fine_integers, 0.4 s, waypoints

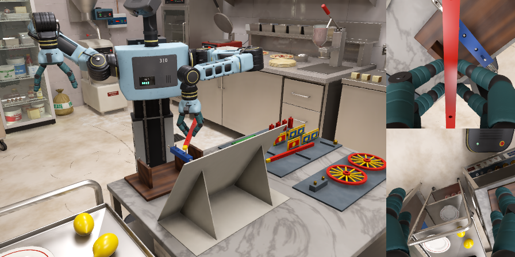R 263 -395 365, 0 0 -100, 0 100 0, 112, tips 19 -66 131, 19 66 131, -19 66 131, -19 -66 131. L 401 76 171, 0 2 -100, -42 -91 -2, 10, tips 19 13 130, 19 -13 130, -19 -13 130, -19 13 130. Base. Camera 1523 -227 645, -90 25 -37, 28 96 -2
26338,-39493,36455,15,-31399,-13,11170,1858,-6585,13116,1857,6571,13121,-1857,6571,13121,-1857,-6569,13121,40148,7587,17124,-30526,6690,-22,1022,1857,1314,12971,1857,-1328,13022,-1857,-1304,13037,-1857,1338,13016,0,0,0

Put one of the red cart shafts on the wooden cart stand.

26328,-39453,36469,22,-31410,-43,11170,1858,-6583,13116,1857,6567,13122,-1857,6567,13122,-1857,-6567,13122,40505,-3262,16862,-26987,16168,-25,0,1857,102,12405,1857,699,12030,-1857,812,11953,-1857,-694,12013,6,-74,-8
